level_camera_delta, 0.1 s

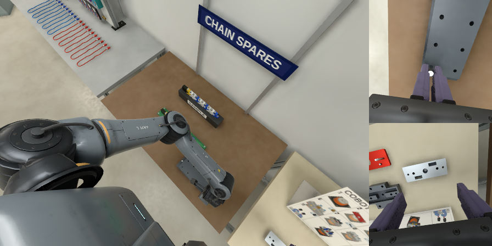R 464 734 -288, 0 100 0, -68 0 73, 94. L 114 868 -53, 0 100 -1, 71 1 70, 11. Base. Head 47 69. Camera 921, 0 93 36, 100 0 0

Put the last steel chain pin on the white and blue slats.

R500500500 L500487500500500500490 B500500500
